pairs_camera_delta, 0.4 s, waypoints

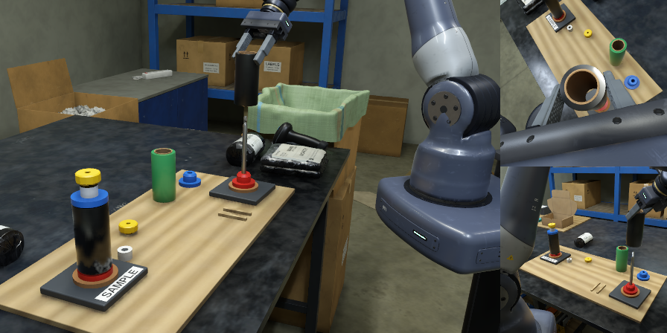R -5 -257 1184, -47 85 -25, -76 -23 61, 57. Base. Camera 509, 3 -94 -33

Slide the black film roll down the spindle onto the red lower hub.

position x=+1 y=+6 z=+4 rotation rx=+0.0 ry=+0.0 rz=-0.1 grip=-6 | base forward=+0 left=+0 turn_left=+0.0
